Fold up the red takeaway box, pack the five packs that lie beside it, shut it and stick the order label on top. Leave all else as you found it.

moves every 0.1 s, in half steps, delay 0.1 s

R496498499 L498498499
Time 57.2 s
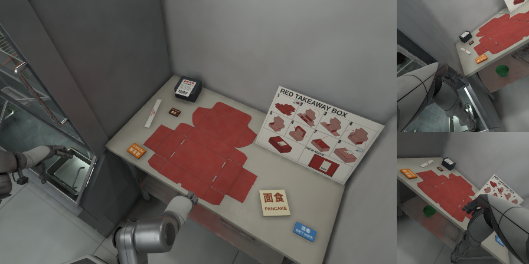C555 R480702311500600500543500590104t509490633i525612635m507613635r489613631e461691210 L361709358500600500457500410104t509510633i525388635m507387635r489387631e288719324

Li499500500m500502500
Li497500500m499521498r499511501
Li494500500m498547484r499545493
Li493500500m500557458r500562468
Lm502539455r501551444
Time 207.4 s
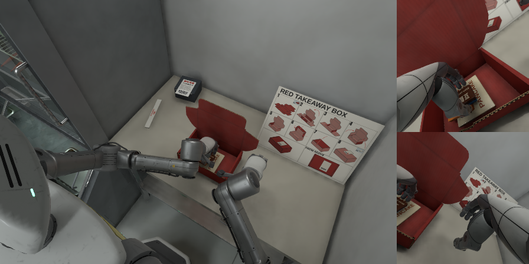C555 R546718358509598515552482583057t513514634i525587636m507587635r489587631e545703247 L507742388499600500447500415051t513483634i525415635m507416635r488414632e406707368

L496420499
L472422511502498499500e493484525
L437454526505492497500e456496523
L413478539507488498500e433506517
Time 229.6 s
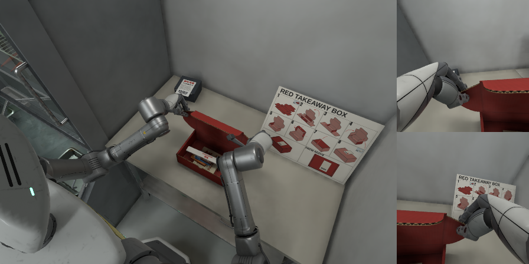C555 R548708383488591540584487553000t517541634i525555635m506559635r489557632e532710273 L482708424541591508492512401000t517458634i525446635m507442635r488446633e393714361

R475500491497534518500t501518493m500493497r500497499 L500500475483464493500t502480493i497511496e520490510
R475502491499534518500t501517494i497489496 L501502473483466493500t502480493e514488516
R475504491499534518500t501517493i496488495m500495498 L502502476484466491500t502481493i497513495e518492511
R475504493501534519500t501518493 L504504478484466490500t501481492e519492507
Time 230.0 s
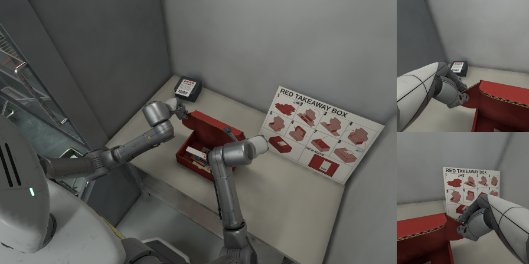C555 R544708381488590542596499529000t517542634i525555636m506557634r488555631e523714279 L481709419543590509518501402000t517458634i525445636m507443634r488448632e396713363

R475504493503534519500t501518493 L504504478485468488500t501480492e514490510
R477506494505534520500t501518493e477504517 L504506478485468488500t501480492m499503499r501503499e508490515
R476506496507532519500t501518493e491500512 L506506479483468485500t502479492e509492513
R478506498509532519500t501518493m500497499e495500509 L508506479484468483500t501480492e519500493
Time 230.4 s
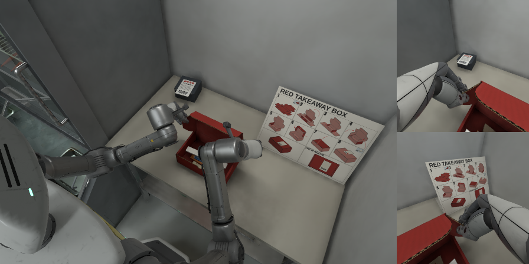C555 R540709379487586548599513504000t517542634i524556636m506556634r489554630e517715283 L482709415549586511541488410000t517459634i525445636m506444634r489448632e398711365

R478508498509532519500t501518493e503498505 L508506479486468482500t501479492r500504498e528510472
R478508498511530520500t501519492e501498504 L510508480489470480500t501479492
R479508501513530520500t501519492r500501501e491502504 L511508482489470478500t501479492
R477508502515530521500t501519493i498487495e474508505 L511508482489470478500t501479492m500501500
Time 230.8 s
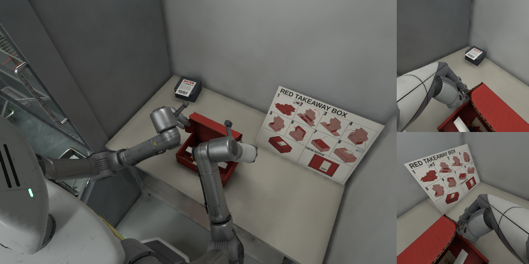C555 R536710379488580559595527483000t517541634i524556636m507556634r489553630e516715283 L483710411558580516558473423000t517460635i525445636m506445634r489448631e403714358

R477510500516528517500t501519493 L509510482494470478500t501478492r500503498
R475518491523520506500t501520493 L502516476505478474500t502477491i498512495
R473526484530512496500t501520492r500499500 L496526470517488474500t502477491
R473532478534504489500t501521492i498488495 L490530466526496474500t502477491r500504498
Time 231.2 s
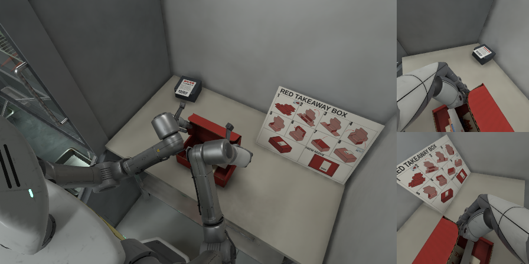C555 R533712378495570572588537470001t517539634i525555636m507557635r489555631e508720277 L484712407566570528567463435001t517461635i526445636m506443635r488446632e401719347

R474536474535500485500t501521492m499497499e474530396 L488534468530500475500t502477491e417530453
R476538475536498483500t501521492e479522393 L487536470532502475500t502477492e411524460
R479542478534496480500t501521492e478516397 L489538472533504478500t502477492
R480542480534496480500t501521492r500498499e479510403 L491540473533506478500t502477492
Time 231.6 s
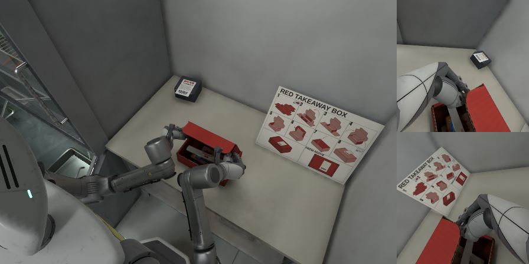C555 R529718372505550586592531476001t517539634i526555636m506557635r488555632e502725256 L481718402574550544563469429001t517461635i526445636m506443635r488446632e384725338

R480542482534494482500t501521492 L492540475531506477500t502477491
R484528490522494489500t501521492 L497526481519506484500t502478491
Rt501520492i496487494 Lt502478492
R493502502504496501500t501520492 Lt501478491m500504498
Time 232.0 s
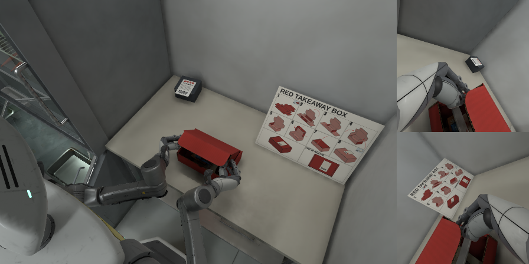C555 R527724369509534594595524482001t517540634i526556636m506558635r488555632e499726245 L479724399579534551560475424001t517460635i527444636m506442635r488446632e375726333

Rt501520492 Lt502478491
Rt501520492 Lt502478492i495514495
Rt501516495i497490496m500497499 Lt502478492
Rt500505499i499497499m500499500r500499500 Lt502478492r501505497
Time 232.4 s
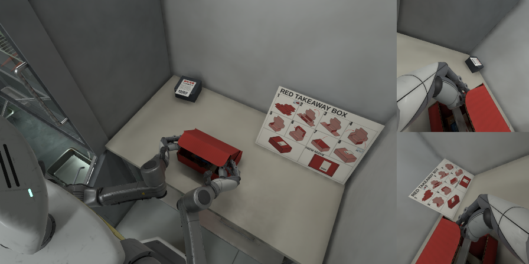C555 R527724369509533594595525482001t517540634i526556636m506558635r488555631e499726244 L479724399579533551560475424001t517460635i525444636m506442635r488446632e375726333

Rt500499500i500501500m500501500r500501500 Lt502478491
Lt501478491
Rm500501500r500502500 Lt501478492r500504498
Rt500500499i500500499m500501500r500502500 Lt501478492m500503499
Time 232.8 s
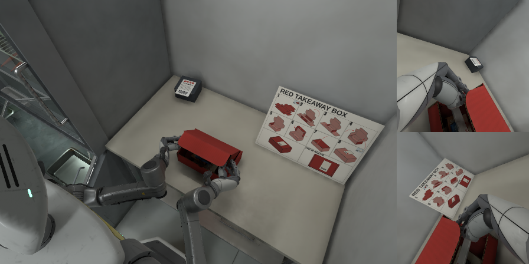C555 R527724369508533594595525483005t516537635i527558636m506559635r488556631e499726244 L479724399579533551559475423001t517460635i525444636m506443635r489446631e375726333

Rt500498500i500502500m500503500r500503500 Lt501478492
Rt499494500i500508500m500507500r500508500 Lt501477492r500503498
Rt498491500i499514499m500510500r500508499 Lt501477492
Rt498490500i499518498m500511500r500511500 Lt501477492i498513495
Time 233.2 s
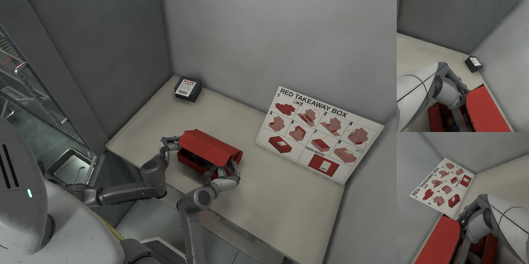C555 R526724370507533594595525484015t516533634i527564636m506565635r488562631e499726244 L479724399580533551559475423001t517461635i524445636m506443635r489445631e375726333

Rt498490500i497518497m500512500r500510500 Lt501477491i498512495r500503499
Rt499493500i498508500m500510500r500515500 Lt501477491
Rt499497500i499500501m500505500r501513500 Lt501477492
Rr501510500 Lt501477492
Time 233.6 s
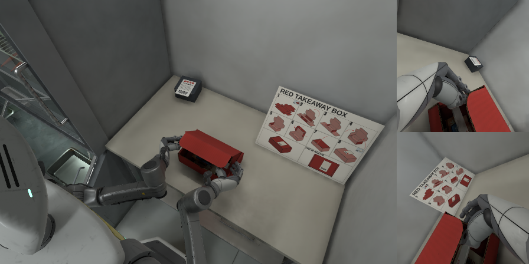C555 R526724370507533594595525484042t514522634i524582634m506579635r488578631e499726244 L479724399580533550559475423000t517461635i526446636m506442635r488444631e375726333

Ri501497501r500502500 Lt501477491i497510496r500505498
Rt500501500r500497500 Lt501478492
Rm501499500 L498500499t501478492
R502500499 Lt501478491
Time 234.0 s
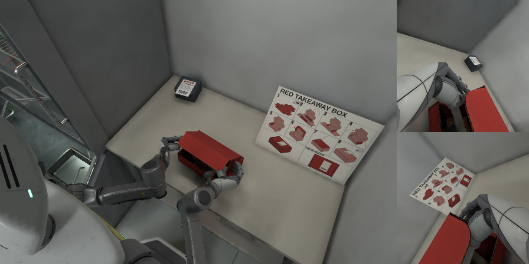C555 R526724370507533594595525484040t514523634i525579635m506580635r489581631e499726244 L480724398580533550558475423000t517460635i526446636m506442635r488444631e375726333

R505500495 Lt501478491
Rm500499500r500499500 Lt501478492
R496498493 Lt501478492
R478496475497500497500 Lt501478492
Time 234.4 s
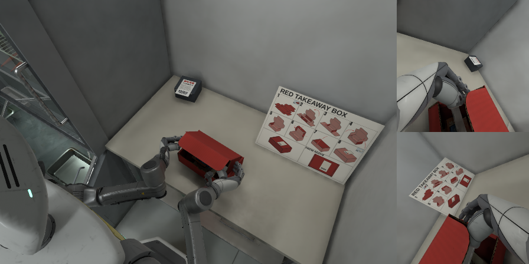C555 R527724369507533594595525484039t514523634i525579636m507578635r489579631e499726243 L480724398580533550558475423000t517460635i526446636m506443635r488444631e375726333

R464496455494498492500e488500461 Lt501478492
R487490442487492486500e518490447 Lt501477492
R518482443482486483500e552480446 Lt501477492
R530470456477482479500 Lt501477491i496510496
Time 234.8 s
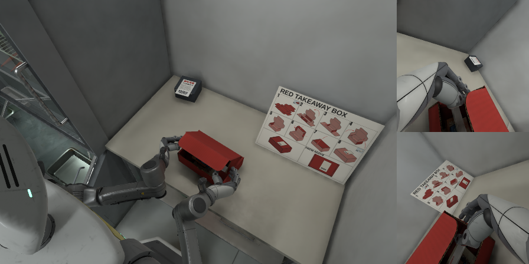C555 R524723359506539592598517486039t514523634i525579636m507578635r489579631e502724233 L479724398580533550558475423000t517460635i526446636m506442635r488444632e375725333

R526458474475480477500 Lt501477491
R513446489475480477500 Lt501478491
R502440499475480479500e571478528 Lt501478491
R497440503475480479500e572478540 Lt501478491
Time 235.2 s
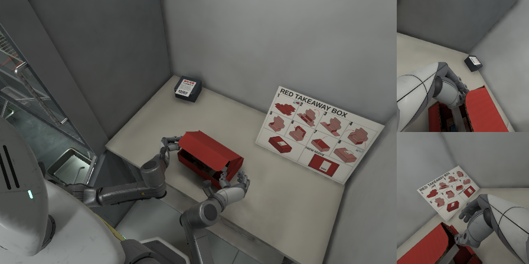C555 R528714354501554584600500499039t514523634i525579636m507578635r489579631e517719233 L480724398580533550558475423000t517460635i524446636m506442635r488444632e375725333

R497444505475482479500e566478547 Lt501478492
R493452511475482479500 Lt501478492
R487460517475480477500 Lt501478492
R481470524475480477500 Lt501478492
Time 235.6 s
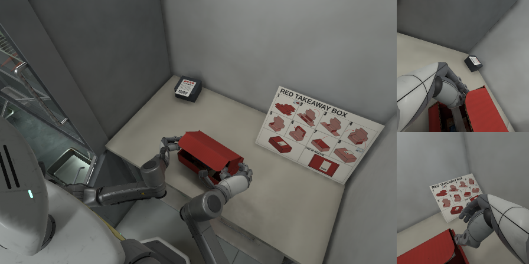C555 R528704356500569572598485515039t514523634i525579636m507578635r489579631e530714244 L480724398580533550558475423000t517460635i524446636m506442635r488444631e375726333

R476478529475480479500 Lt501478492
R471486531475480479500e532478573 Lt501478492
R468492535475480479500e528476574 Lt501478492
R467496539475482479500e519478574 Lt501478492
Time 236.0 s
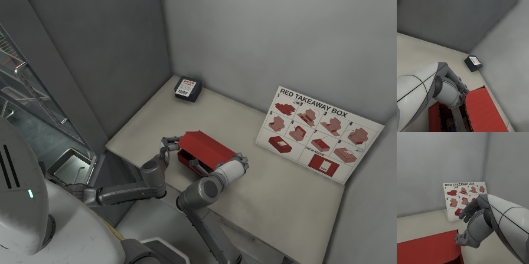C555 R522701361503581558590473533039t514523634i525579636m507578635r489579631e536710260 L480724398580533550558475423000t517460635i524446636m506442635r488444631e375726333

R465498538475480479500e513478576 Lt501478492
R465500538475480479500e509478573 Lt501478491
R465500538475480479500e507476574 Lt500478491i498510496
R464498540477480479500e503472573 Lt500478491r501506497
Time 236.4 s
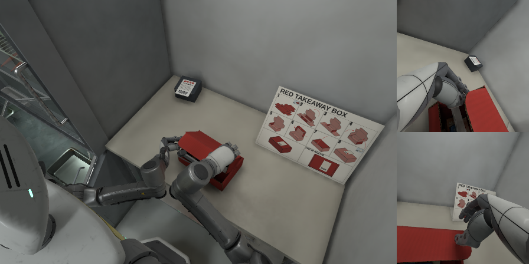C555 R516701369510590542579467551039t514523634i525579636m507578635r489579631e538705276 L480724398580533550558475423000t517460635i524446636m506442635r488444631e375726333

R465500538476482481500e501474566 Lt500478492
R475514531481486485500e498482545 Lt500478491
R484526521488490491500e499492520 Lt500478491r500505498
R492520508 Lt500477491
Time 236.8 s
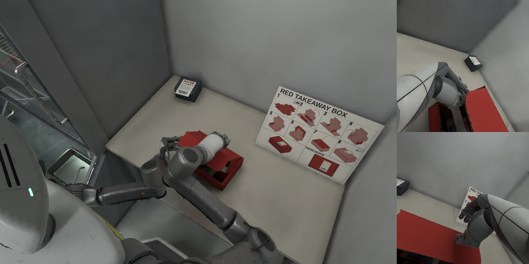C555 R510704377518594530568466565039t514523634i525579636m507578635r489579631e538701286 L480724399580533550558475423000t517460635i525446636m506443635r489444631e375726333

Lt500478491
Rt500499500 Lt500478491
R500502500 Lt500478491
Rt500498500 Lt500483494i498507497r500504498
R500502500501500498500 Lt500494498i500502499m500501499r500501499
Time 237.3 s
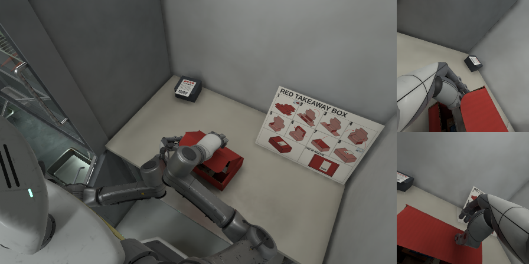C555 R510705377518594528567467567039t514524634i525579636m507578635r489579631e538701286 L480724398580533550558475422000t517460634i525446636m506442635r488444631e375726333

Lt500501500i500499500m500499500r500499500
hold
Lt500501500m500499500r500499500
Li500499500m500499500r500498500
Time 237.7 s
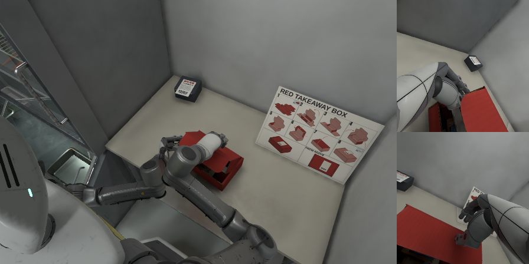C555 R510705377519594528566467567039t514523634i525579636m507578635r489579631e538701286 L479724398581533549558475422003t516462635i525444636m506441635r488443631e375726333

Rt500498500 Lt500503500i500497500m500497500r500497500
Lt499507500i500490500m500493500r500492500
R499502498t500498501 Lt498511499i500486499m500490500r500490500
Lt498514499i500487500m500489500r500490500
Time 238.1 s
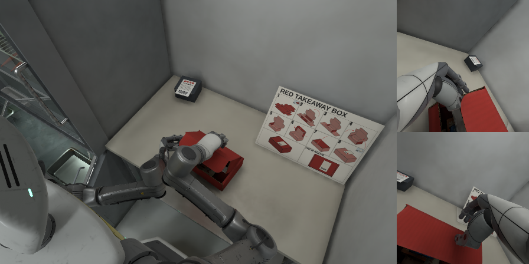C555 R510705377519594528567467567039t514523634i525579636m507578635r489579631e538701286 L479724399581533549558475422017t516467634i525435635m506434635r488435631e374726333

Lt497516498i500489500m500490500r500489500
Lt497517498i500491500m500491500r500489500
hold
Lt499507500
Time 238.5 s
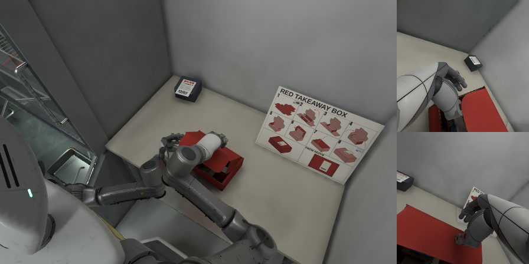C555 R509705377519594528567467567038t514524634i525579636m507578635r489579631e538701287 L480724398581532549557475422047t513486632i525422635m506422635r488421631e374726333

Rt499497500
Rt499496500 Lt500500501
Lt500497501
Lt501496501
Lt501495501
Lt501496501
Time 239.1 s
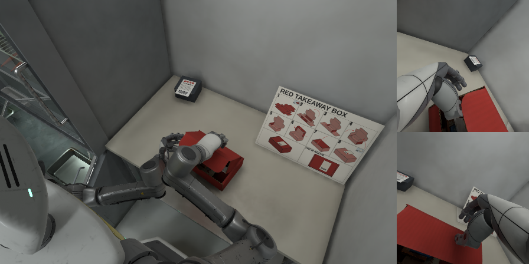C555 R509705377519594528567467567039t514523634i525579636m507578635r489579631e538701286 L480724398581532549557475422047t513484634i525421635m506421635r488420631e374726333

Rt499496501 Lt501496500
Lt501497500
Lt500497500
hold
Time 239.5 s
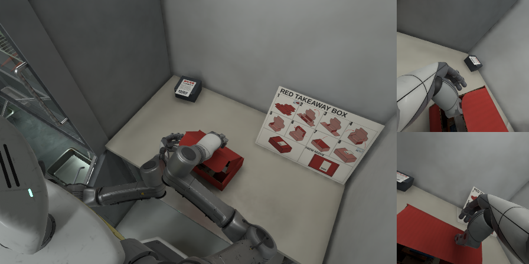C555 R509705377519594528567467567039t514523634i525579636m507578635r489579631e538701287 L480724398581532549558475422042t514480634i525421635m506421635r488420631e375726333

Lt500498500
hold
hold
L496498501
L493498502
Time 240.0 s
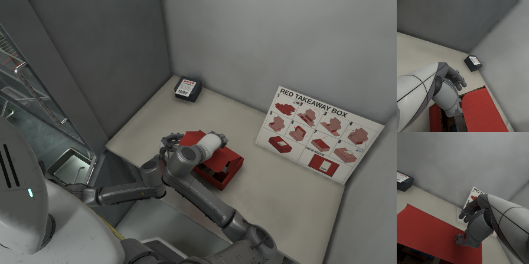C555 R509705377519594528567467567039t514523634i525579636m507578635r489579631e538701286 L479724398581533549558475422041t514479634i525421635m506421635r488420631e374726333

L495498503
L497498497500502500500
L486498474501512502500e476504475
L475498456502524507500t500501500e446502469
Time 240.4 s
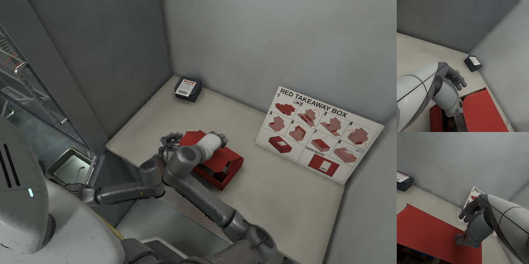C555 R510705377519594528567467567041t514521635i525579636m507578635r489579631e538701286 L478724397582533546555476420041t514478634i525421635m506421635r488420631e372726331

L465494478505530512500t500501500
L463494515507532514500t500499500
Rt500499500 L463494544506532516500
Rt500500499 L466492557508532517500e424450596
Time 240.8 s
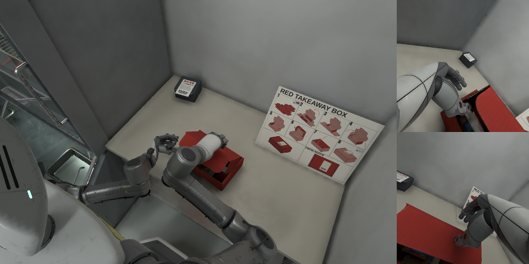C555 R510705377519594528567467567042t513520635i525579636m507578635r489579631e538701286 L471724397587540528537484409041t514478634i525421635m506421635r488420631e356722338

R500500500t500501499 L469490562508532517500
Rt500502499 L474492557507530519500
Rt500503500 L485494533505518512500
L495496509501506504500
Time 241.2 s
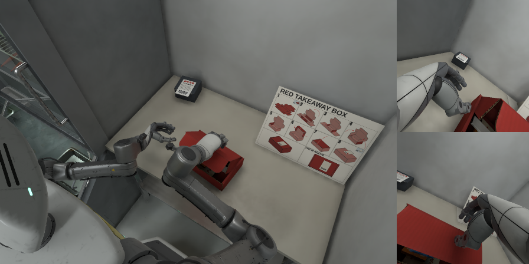C555 R509705378519594528567467567042t514520634i525579636m507578635r489579631e538701286 L466723408586549513520492402040t514478634i525421635m506421635r488420631e344710355

Rt500503500
hold
Rt500503500
hold
hold
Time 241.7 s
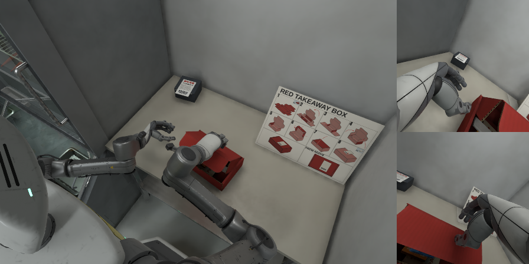C555 R509705377519594528567467567040t514522634i525579636m507578635r489579631e538701286 L466723408586549513519491402040t514478634i525421635m506421635r488420631e344710356

L502498499
hold
hold
hold
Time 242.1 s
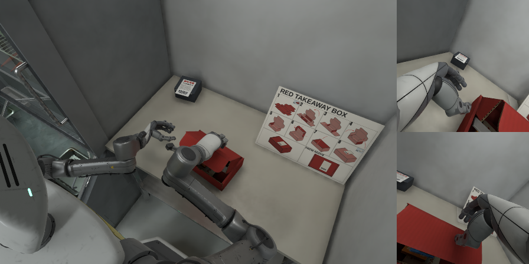C555 R509705377519594528567467567040t514523634i525579636m507578635r489579631e538701286 L466723408586549513520491402040t514478634i525421635m506421635r488420631e344710356

hold
L501498496e507512483
Le522534448
Le535548423
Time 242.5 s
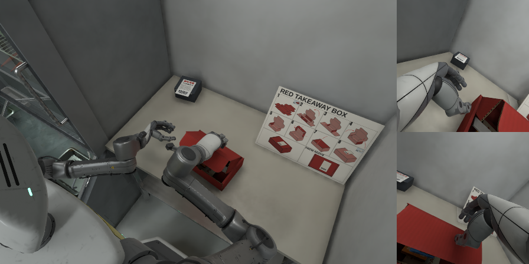C555 R509705377519594528567467567039t514523634i525579636m507578635r489579631e538701286 L466723408586550512519491402040t514478634i525421635m506421635r488420631e346714351

Le544550414
Le553546413
Le559540412
Le567534414
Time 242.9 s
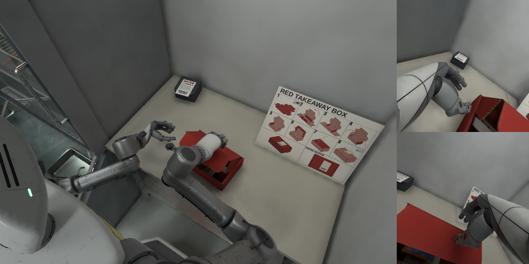C555 R509705377519594528567467567039t514523634i525579636m507578635r489579631e538701286 L466723408586550512519491402040t514478634i525421635m506421635r488420631e356723333

Le572528418
Le561518436
L498498499
hold
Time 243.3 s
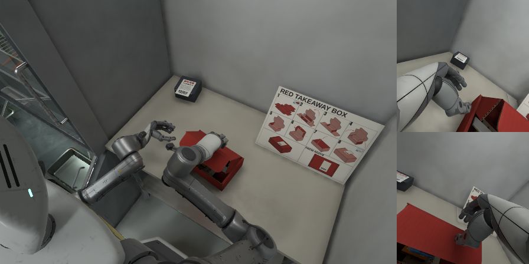C555 R510705377519594528567467567039t514523634i525579636m507578635r489579631e538701286 L466723408586549512519491402040t514478634i525421635m506421635r488420631e367727320

hold
hold
L534496520504512507500e500492568
L567494543507526514500e505480628
